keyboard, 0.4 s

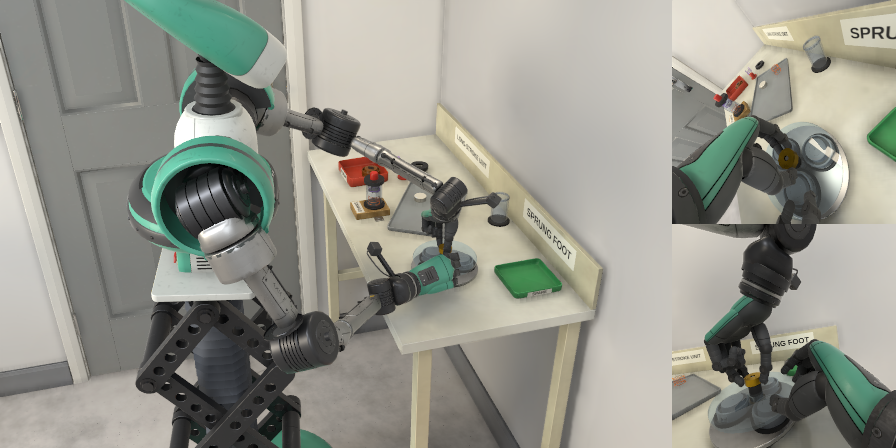R 221 962 1425, 36 46 81, 86 -50 -10, 21, tips 15 21 124, 15 72 126, 7 44 74, -10 40 66, -21 39 59. L 229 956 1486, 0 100 -1, 2 -1 -100, 28, tips 15 -25 124, 24 -68 126, 6 -68 125, -10 -40 66, -22 -40 60. Base. Camera 1020, -2 51 86, 100 3 0

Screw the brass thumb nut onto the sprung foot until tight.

R> z5 L> d2 r1 w1 e38 x17 thumb 1 -7 -2 index -1 4 -2 middle 0 2 -2 ring 0 0 -3 little 0 0 -3
